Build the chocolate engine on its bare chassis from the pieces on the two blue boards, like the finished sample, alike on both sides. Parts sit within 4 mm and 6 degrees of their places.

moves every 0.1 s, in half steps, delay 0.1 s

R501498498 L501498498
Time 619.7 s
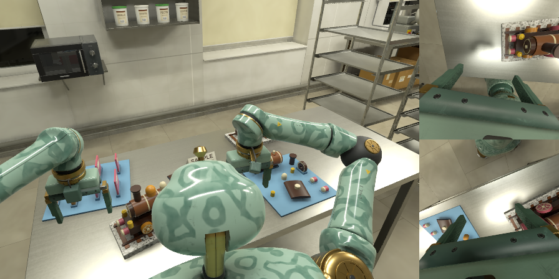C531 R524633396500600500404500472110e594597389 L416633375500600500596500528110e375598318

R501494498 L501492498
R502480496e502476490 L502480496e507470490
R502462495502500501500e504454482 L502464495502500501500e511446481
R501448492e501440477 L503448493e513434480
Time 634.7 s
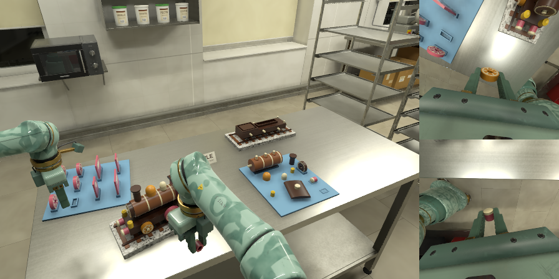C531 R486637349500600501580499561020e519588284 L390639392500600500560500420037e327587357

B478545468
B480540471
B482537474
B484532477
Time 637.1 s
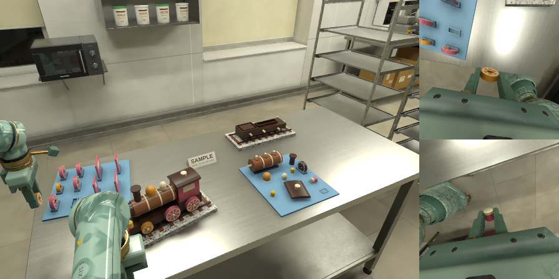C531 R451638327500600501594500535020e462588255 L371639396500600500534500406037e300587381

B507550469
B508553467
B508556466
B509558464
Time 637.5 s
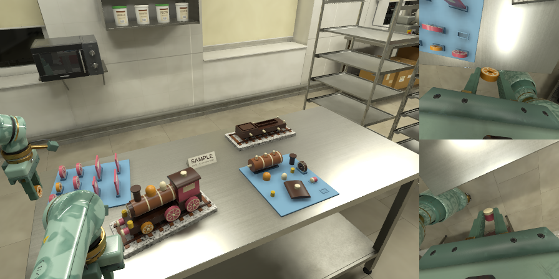C531 R439638329500600501597500525020e444588256 L366639405500600500525500403037e295587397

B509560463
B509562461
B509565460
B510566459
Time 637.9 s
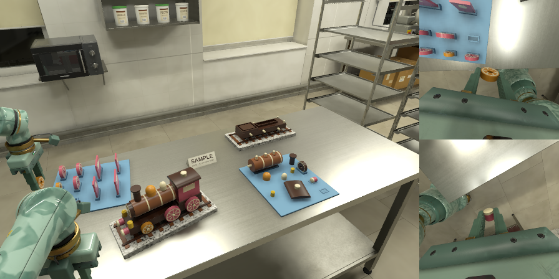C531 R426637332500600501599500514020e422588259 L362639416500600500514500401037e290587416

B511569458
B511569457
B511572456
B511572455
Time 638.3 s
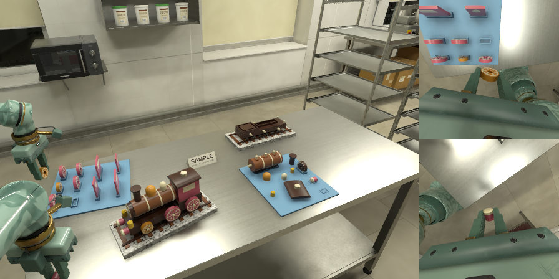C531 R412637337500600501600500501020e399588266 L359639429500600500501500400037e288587438

B511574454
B511573455
B512575453
B512575453
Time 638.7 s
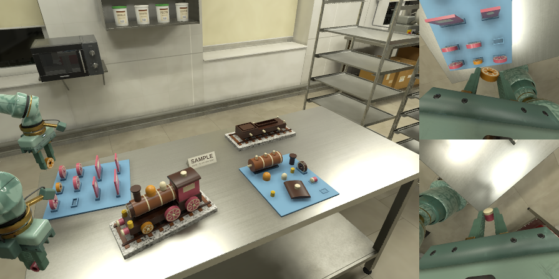C531 R397637345501600501599499488020e375588276 L358639443500600500487500401037e288587462

B512577452
B512577453
B512578452
B512576453
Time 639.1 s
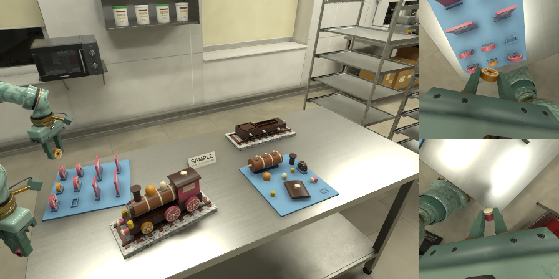C531 R383637355501600501596499474020e351588290 L358639458500600500473500404037e292587486

B512577452
B512576453
B512576453
B512574454
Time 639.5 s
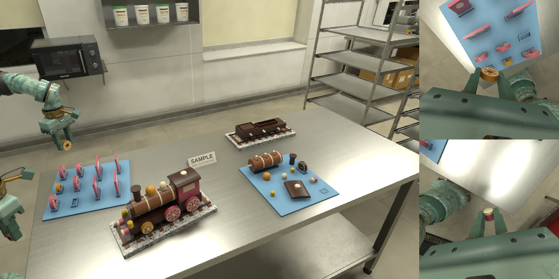C531 R371637367501600500592499460020e330588307 L361639472500600500460500408037e300587510

B512574454
B511572455
B511571456
B510570457
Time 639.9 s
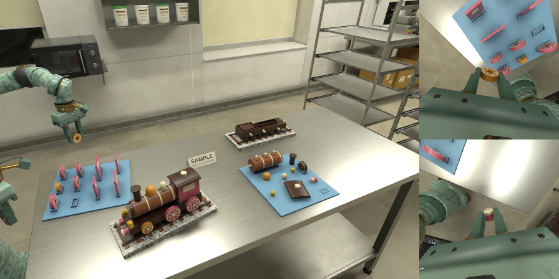C531 R361637380501600500585499448020e313588326 L366639485500600500448500415037e310587531

B510569458
B510567458
B510565459
B510563461
